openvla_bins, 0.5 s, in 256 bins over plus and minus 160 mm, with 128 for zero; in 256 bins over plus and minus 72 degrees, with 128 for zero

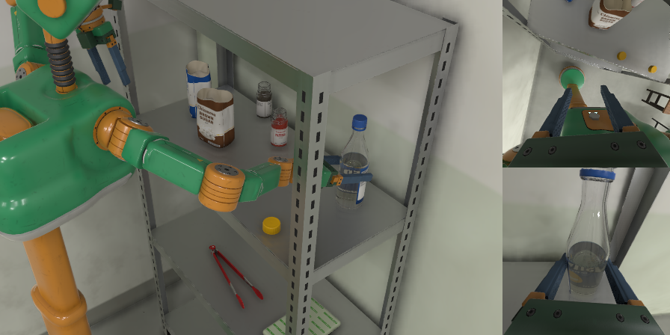R 245 3 1295, 82 -2 57, 49 52 -70, 64. L -324 -210 1329, 25 81 54, 84 10 -54, 56. Camera 1908, -1 -80 -60

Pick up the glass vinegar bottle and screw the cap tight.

87 80 144 128 117 119 172 127 128 128 128 128 128 179
